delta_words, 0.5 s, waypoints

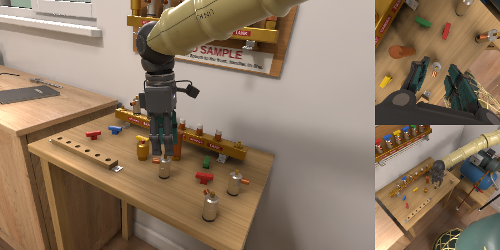R -29 270 492, 13 99 -2, -12 0 -99, 46. Camera 1131, 4 40 91, 100 -9 0

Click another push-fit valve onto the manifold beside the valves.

R left 2 down 49 tipaway 0
